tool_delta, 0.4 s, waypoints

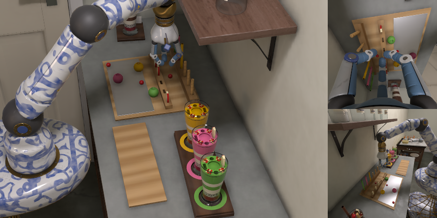R 7 1053 1414, 1 100 1, -91 0 42, 15, tips 0 -23 147, 10 6 146, -10 6 147. Base. Camera 2053, 0 67 74, 100 0 0

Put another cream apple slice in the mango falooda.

R455544531501501443499t500500500i500500500m500500500 B500500500
